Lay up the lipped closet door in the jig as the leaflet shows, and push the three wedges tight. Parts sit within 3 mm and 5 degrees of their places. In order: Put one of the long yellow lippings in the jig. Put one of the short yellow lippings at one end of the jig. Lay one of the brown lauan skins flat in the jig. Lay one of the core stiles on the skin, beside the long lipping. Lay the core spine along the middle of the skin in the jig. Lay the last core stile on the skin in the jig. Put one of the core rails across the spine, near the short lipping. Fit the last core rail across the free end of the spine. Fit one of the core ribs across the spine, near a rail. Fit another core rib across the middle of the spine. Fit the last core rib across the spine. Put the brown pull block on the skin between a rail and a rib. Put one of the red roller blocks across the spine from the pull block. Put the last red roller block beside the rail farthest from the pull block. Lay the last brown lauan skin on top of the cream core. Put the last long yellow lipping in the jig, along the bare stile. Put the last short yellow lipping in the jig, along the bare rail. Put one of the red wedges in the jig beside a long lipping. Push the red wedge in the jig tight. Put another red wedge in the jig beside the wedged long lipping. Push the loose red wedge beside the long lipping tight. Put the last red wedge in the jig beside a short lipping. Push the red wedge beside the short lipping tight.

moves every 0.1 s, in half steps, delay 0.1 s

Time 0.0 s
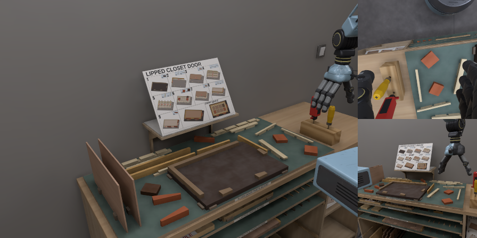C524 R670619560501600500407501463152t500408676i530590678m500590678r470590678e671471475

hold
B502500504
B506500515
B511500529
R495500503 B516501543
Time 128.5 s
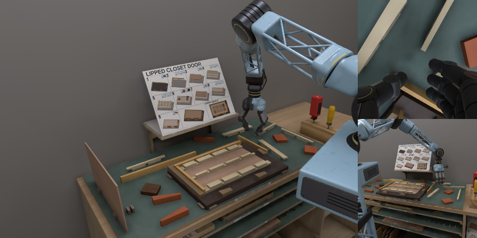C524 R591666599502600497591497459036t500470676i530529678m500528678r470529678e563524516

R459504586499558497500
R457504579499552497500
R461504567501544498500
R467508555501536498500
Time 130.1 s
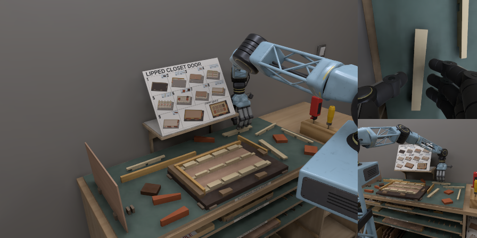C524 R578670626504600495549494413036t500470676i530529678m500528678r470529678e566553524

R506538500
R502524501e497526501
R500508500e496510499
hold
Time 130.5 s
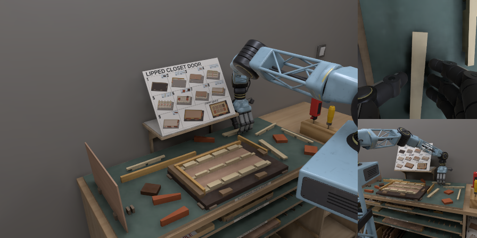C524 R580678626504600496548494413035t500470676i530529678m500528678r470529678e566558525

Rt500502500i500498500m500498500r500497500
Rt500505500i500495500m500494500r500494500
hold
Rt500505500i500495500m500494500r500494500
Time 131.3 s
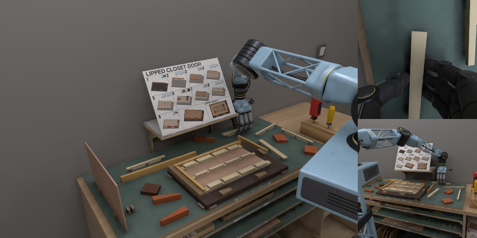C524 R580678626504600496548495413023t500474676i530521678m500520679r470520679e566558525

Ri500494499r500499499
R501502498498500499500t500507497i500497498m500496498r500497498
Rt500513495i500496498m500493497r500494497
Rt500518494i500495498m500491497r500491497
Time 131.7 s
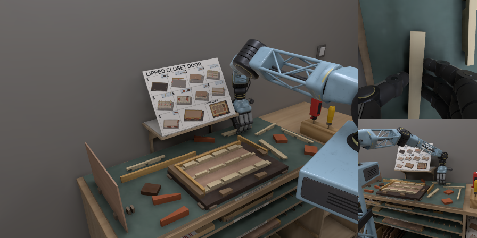C524 R580678626504600496548494413021t500474676i530518678m500518678r470518678e566558525

Ri500494498
hold
hold
R506474489500498500500t500515495i500493498m500491497
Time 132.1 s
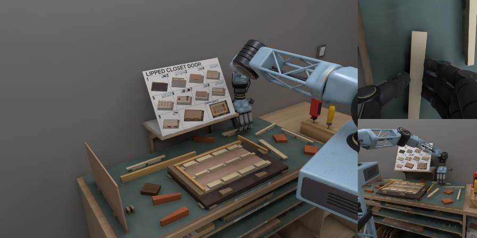C524 R580678626504600495548494413019t500476676i530519678m500518678r470518678e566558525

R511448474500494500500
R519434454500488500500
R526442435500482500500
R530452428500480500500
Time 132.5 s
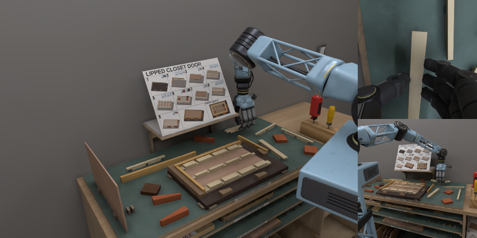C524 R583668618504600496554494416019t500476676i530519678m500518678r470517678e562547522

R532460422498480499500e475420462
R534466414499478497500e475424460
R534470408499474497500
R527474412499474497500
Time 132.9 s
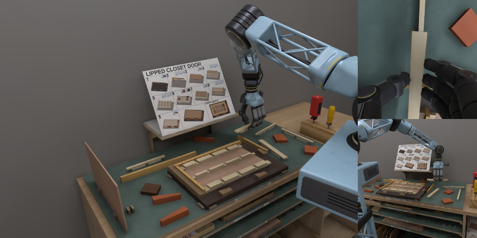C524 R590660601505600497567495426019t500476676i530519678m500518678r470517678e557528513

R519482418498476499500
R496488417496474499500
R478490413497470497500
R460494417499468497500
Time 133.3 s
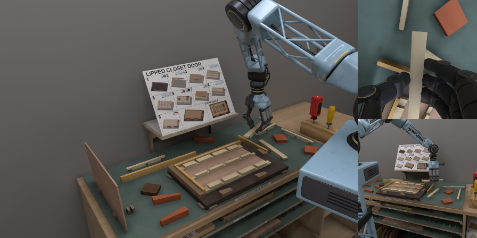C524 R592657585505600497578494438019t500476676i530519678m500518678r470517678e555512505

R448496426499470497500
R437498429498468499500
R429498428498466499500
R431498433498468499500
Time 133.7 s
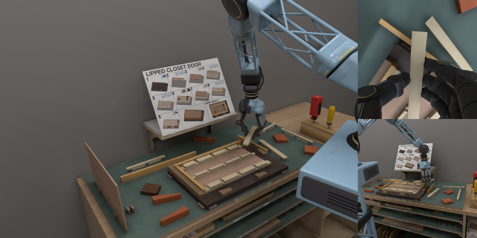C524 R580656566507600499592493462019t500476676i530519678m500518678r470517678e550502494

R434500438498472499500e468482450
R428500436498470499500e467482447
R418500429498466499500
R420500430498466499500
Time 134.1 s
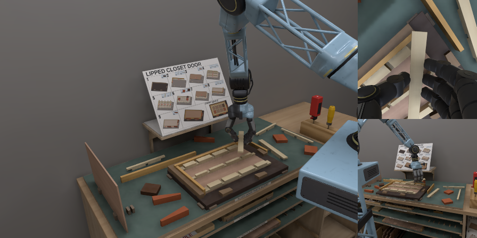C524 R564655552507600500598493484019t500476676i530519678m500518678r470517678e544497483

R426502436498468499500
R426502438498470499500
R424502435500470500500
R419506431500466500500
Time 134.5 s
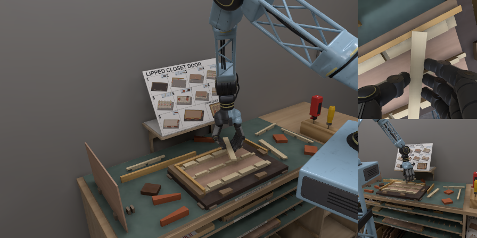C524 R548656538508600501599492508019t500476676i530519678m500518678r470517678e538493472

R417508433500464500500
R417510437498466499500
R423512441498470499500
R424516443499470502500
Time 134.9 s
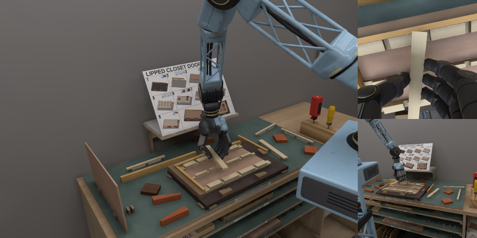C524 R530658524508600502594491533019t500476676i530519678m500518678r470517678e533492461

R424520443499470502500
R437524454500474500500
R454530466500480500500
R476520484
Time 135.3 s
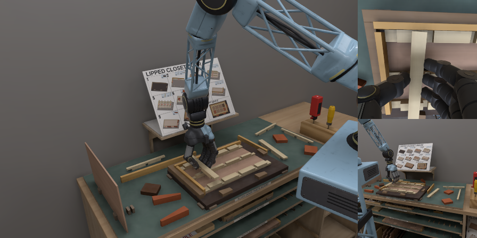C524 R517662515508600504586492550019t500476676i530519678m500518678r470517678e527494453

R493506496
R500498500499500502500
hold
hold
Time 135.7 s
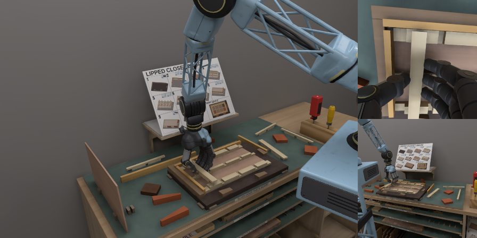C524 R514664512507600504584492554019t500476676i530519678m500518678r470517678e526496453

hold
R497506501
R496514501500498500500
R495516503
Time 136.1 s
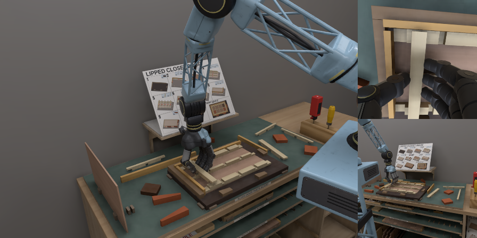C524 R513665512507600504584492554019t500476676i530519678m500518678r470517678e526496453

R496514505t500511497i500494498m500493498r500494498
Rt500504499i500498499m500498499r500498499
Rt500499500i500501500m500501500r500501500
hold
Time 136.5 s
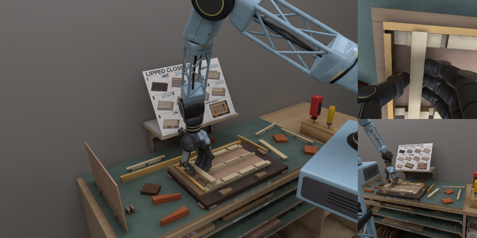C524 R513666513507600504583492555019t500476676i530519678m500518678r470518678e525498454

Rt500499500i500501500m500501500r500501500
Rt500499500i500501500r500501500
Rt500497500i500503500m500503500r500503500
Rt500493500i500507500m500508500r500508500
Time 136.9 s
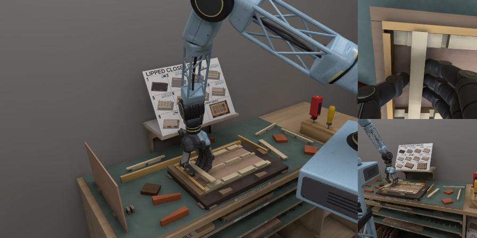C524 R513667513507600504583492555023t500474676i530521678m500520678r470520678e525499454

hold
R500500500t500497500
Rm500502500
Rt500502500
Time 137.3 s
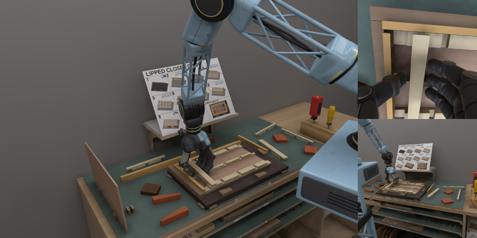C524 R513668513507600504583492555036t500468676i530527678m500527678r470527678e525499454

R500500500499500502500
R502498501494502513500e527486534
R504494501486502525500e553474570
R505490504479502531500e569472592
R503490505479502533500e572480595
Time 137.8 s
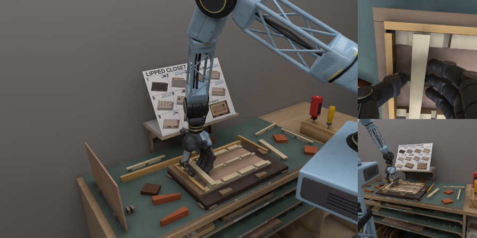C524 R513667513499600499584502554034t500470676i530528678m500528678r470527679e530496461

R494494500484502524500
R485496493491502514500
R481498487e513496513
R483498488e502498501
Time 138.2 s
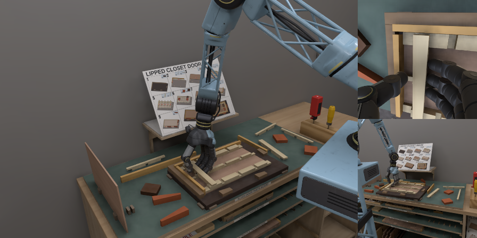C524 R511666512482598488583521552034t500470676i530528678m500528678r470528679e540493474

R483498488e496500492
R481500487e492502491
R479500487
R481500487
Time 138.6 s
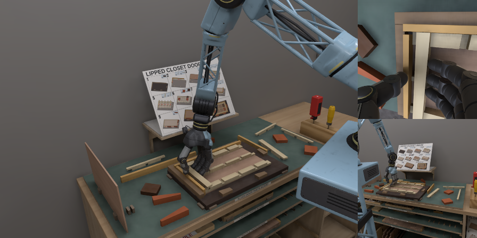C524 R507666509482598488583522552034t500470676i530528678m500528678r470528679e539493473

R492496493
R504492501
R508492507
hold
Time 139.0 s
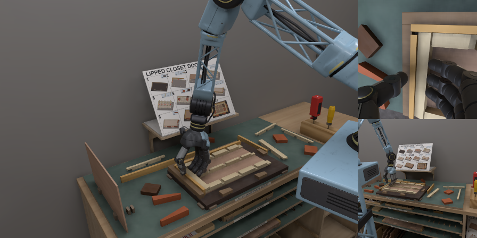C524 R505665508482598488583522552034t500470676i530528678m500528678r470528679e539493472

hold
R501500498
hold
hold
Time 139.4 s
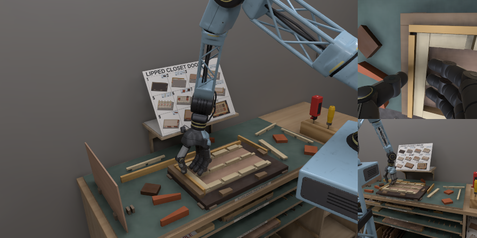C524 R506665508481597488583522551034t500470676i530528678m500528678r470528679e539493472

R518484510501500498500
R539472521501502496500t500499500i500501500m500501500r500501500
R562472531503504497500
R574484537504504495500
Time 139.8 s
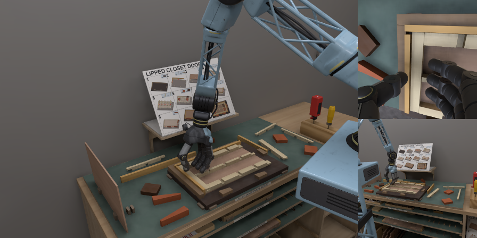C524 R510662511483598488583521551034t500470676i530528678m500528678r470528679e541490471

R583490542502504492500
R589494544502504492500
R594494546504506493500
R594498546504506493500
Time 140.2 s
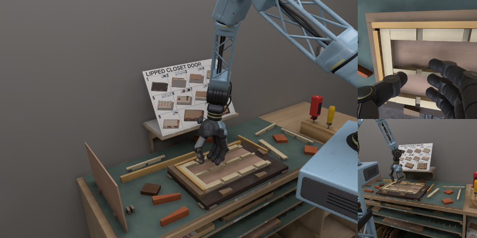C524 R527659519486599491586516549036t500470676i530529678m500528679r470528679e547487476

R587500543502504492500
R580502539502504494500e516504522
R586502541504504493500e520504523
R593502543504504493500e526504530
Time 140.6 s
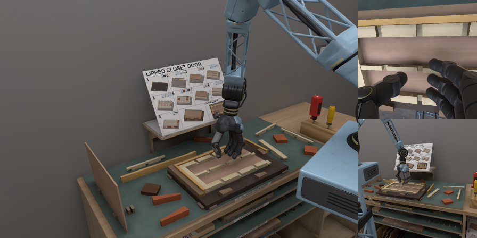C524 R546659528490599494588512546036t500469676i530529678m500528679r470528679e553486481

R587500541502504494500
R578502538502504494500
R580504539502504492500
R589504542504506493500
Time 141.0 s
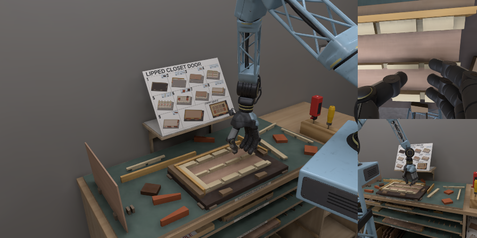C524 R565659537494600496590507544036t500469676i530529678m500529679r470528679e559487488

R586504541504504493500
R578504538502504494500
R576504538502504494500
R582506539504504493500
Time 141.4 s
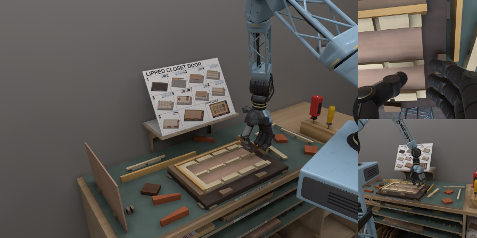C524 R583660545498600498591502541036t500469676i530529678m500529679r470529679e565489495

R584510540504504493500
R578514538502504494500
R571522534502504494500
R563528531502504492500
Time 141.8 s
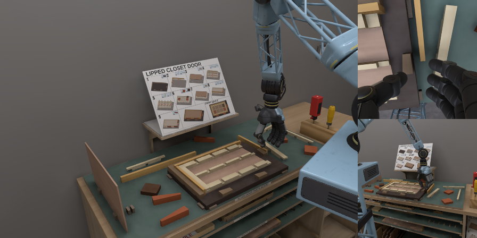C524 R600662554502600500592498538036t500469676i530529678m500529679r470529679e572493502

R553532524504504493500
R540532519504504495500
R523522507
R508508502
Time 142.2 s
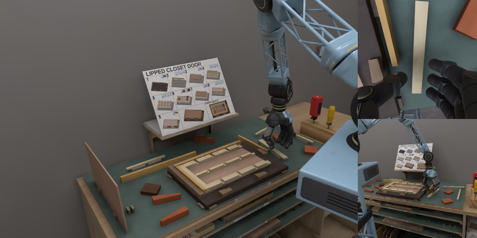C524 R612669559507600501593493535036t500469676i530529678m500529679r470529679e576499509

hold
hold
hold
R498514493
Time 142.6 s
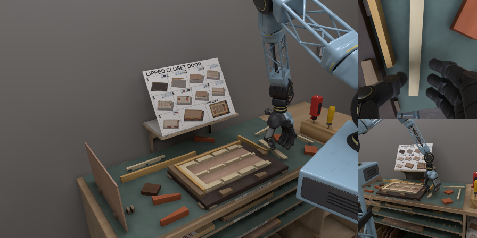C524 R613670560507600502593493535036t500469676i530529678m500529679r470529679e576500510

R498530487
R499540489499500502500e508524520
R499536496e506526519
R500522500e506514513
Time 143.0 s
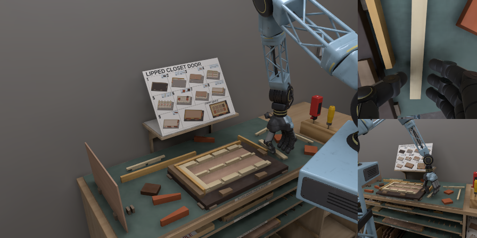C524 R612675558507600501593493535036t500469676i530529678m500529679r470529679e577503513

Re504504506
hold
Rt500502500i500497500m500497500r500497500
Rt500505500i500494500m500494500r500494500
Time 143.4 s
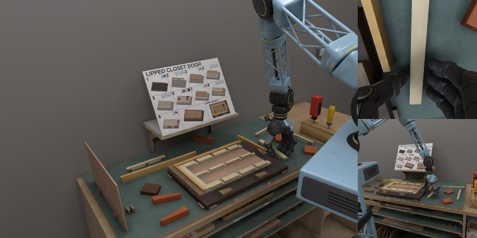C524 R612677558506600501593494535036t500470676i530529678m500529679r470529679e578505514

hold
Rt500505500i500494500m500494500r500494500
Rt500505500i500494500m500494500r500494500
Rt500506500i500494500m500494500r500494500
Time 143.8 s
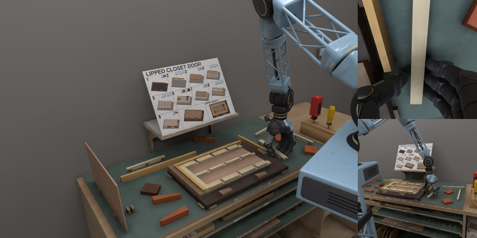C524 R612677558506600501593494535029t500471676i530523678m500523679r470523679e578505514

Ri500494500m500494500r500494500
Rt500506499i500494499m500494499r500494499
Rt500502499i500499499m500498499r500493499
Rt500507498i500497499m500497499r500497499
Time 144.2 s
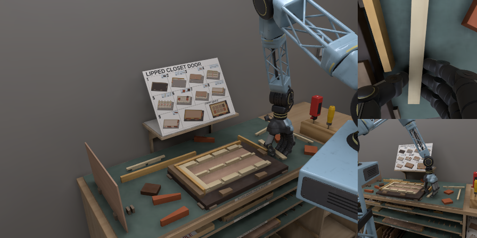C524 R612677558505600501593494535021t500473677i530517679m500517679r470517679e579505514

Rt500517494i500493497m500493497r500494497
Rt500526490i500488496m500489496r500491496
Rt500527489i500487495m500488495r500489495
Rt500525490r500488495
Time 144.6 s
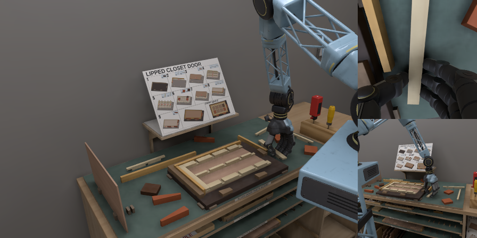C524 R612677558505600501593494535019t500473676i530517678m500516678r470515678e579505514

Rm500487495
hold
hold
R500476500
R499450497
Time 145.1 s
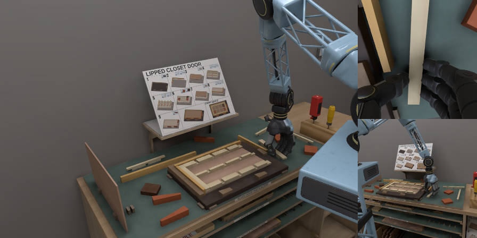C524 R612677558506600501593494535018t500475676i530517678m500516678r470515678e578505514

R494436492501496498500
R490440486501492498500
R477454482500492500500
R468468475498492499500
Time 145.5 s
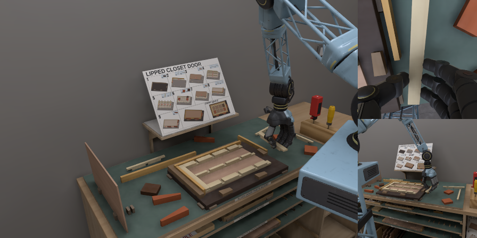C524 R611665556506600502592493538018t500475676i530517678m500516678r470515678e576496507

R457478469499490497500
R452484465499490497500
R447490462500488500500
R445496461500488500500
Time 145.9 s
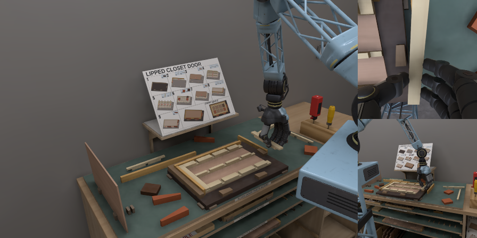C524 R601660549507600502589493545018t500475676i530517678m500516678r470515678e570490500

R442502464501488498500
R444510465499488497500
R452520472498490499500
R466528481499492502500
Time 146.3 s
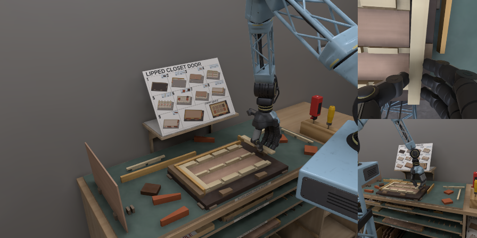C524 R589661542508600503584492553018t500475676i530517678m500516678r470515678e564488493

R482522490
R495508496500500500500
hold
hold
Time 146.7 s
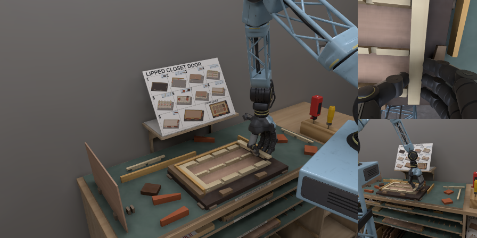C524 R586665540508600503583492555018t500475676i530517678m500516678r470515678e563490494

hold
R502506501
R500514500502498501500
R499514502
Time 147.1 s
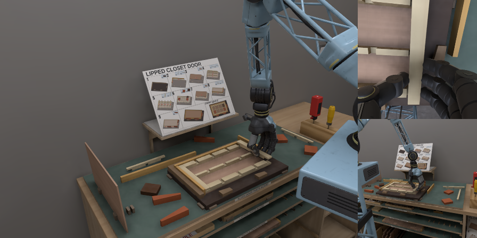C524 R586666540507600503583492555018t500475676i530517678m500516678r470515678e563490495

R499510504
R499512502
R500516500
R500512500
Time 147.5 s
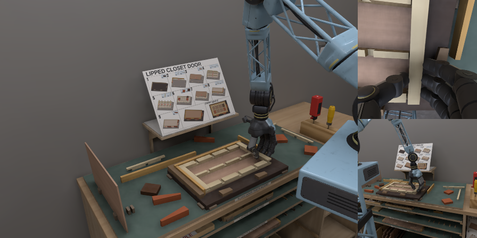C524 R586669540507600504583492555018t500475676i530517678m500516678r470515678e564492497

hold
hold
R500500500
hold
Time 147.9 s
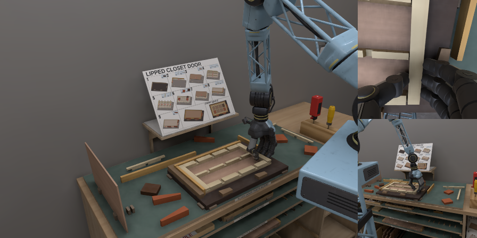C524 R586670540507600504583492555018t500475676i530517678m500516678r470515678e564493498

hold
R496498499
R494498498
R493500496
